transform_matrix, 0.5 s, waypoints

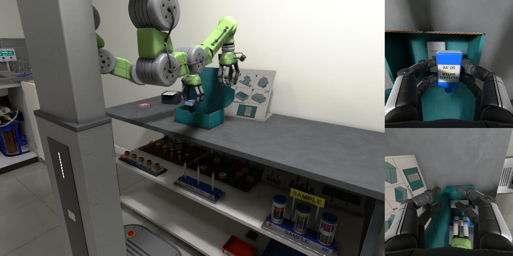R 575 -185 232, 16 0 -99, -98 9 -15, 28, tips 19 -22 146, 18 22 147, -18 22 147, -18 -22 147. L 556 24 112, -1 0 -100, -1 100 0, 41, tips 19 28 146, 18 -28 146, -18 -28 146, -18 28 146. Base. Camera -468 -758 421, 75 57 -34, 61 -79 0
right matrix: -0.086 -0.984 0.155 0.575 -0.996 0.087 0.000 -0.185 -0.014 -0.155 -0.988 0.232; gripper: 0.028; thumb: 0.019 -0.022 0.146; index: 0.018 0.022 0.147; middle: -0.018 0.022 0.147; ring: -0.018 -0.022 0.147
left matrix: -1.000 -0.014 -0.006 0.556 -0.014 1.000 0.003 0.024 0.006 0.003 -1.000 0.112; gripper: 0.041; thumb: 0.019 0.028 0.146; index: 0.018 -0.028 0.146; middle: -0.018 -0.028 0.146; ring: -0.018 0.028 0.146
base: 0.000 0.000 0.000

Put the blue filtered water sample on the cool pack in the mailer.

right matrix: -0.086 -0.984 0.155 0.574 -0.996 0.087 0.001 -0.186 -0.014 -0.155 -0.988 0.232; index: 0.018 0.021 0.148
left matrix: -1.000 -0.016 0.001 0.563 -0.016 1.000 0.001 -0.018 -0.001 0.001 -1.000 0.110; gripper: 0.026; thumb: 0.019 0.015 0.142; index: 0.018 -0.009 0.140; middle: -0.018 -0.010 0.140; ring: -0.018 0.009 0.140
